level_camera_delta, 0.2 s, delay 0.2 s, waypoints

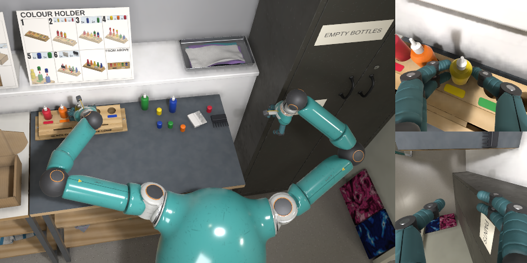R 444 1304 933, -6 97 25, -19 -25 95, 53, tips 0 -36 145, 12 34 147, -12 34 147. L -340 1457 1046, -38 65 65, 86 0 51, 32, tips 0 25 146, 12 -24 146, -12 -25 146. Base. Camera 1526, 9 83 55, 99 -11 0

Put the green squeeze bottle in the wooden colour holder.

R500500500501500500501t500501500i500500500m500500500 L500500500501500500511t500506500i500494500m500495500 B500500500
